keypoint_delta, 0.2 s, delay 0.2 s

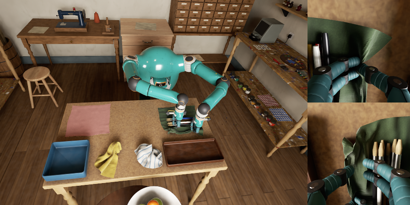R 214 936 779, 0 100 2, -13 -2 99, 14, tips 0 -16 145, 12 15 147, -12 15 147. L 347 985 780, -3 100 9, 14 10 -99, 0, tips 0 6 143, 12 -6 145, -12 -6 145. Base. Camera 1000, 5 69 72, 100 -7 0

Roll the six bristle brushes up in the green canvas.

R504507486502500486497498524t500490501i500511500m500510500 L500503500500499502500499502t500491496i500508497m500507498
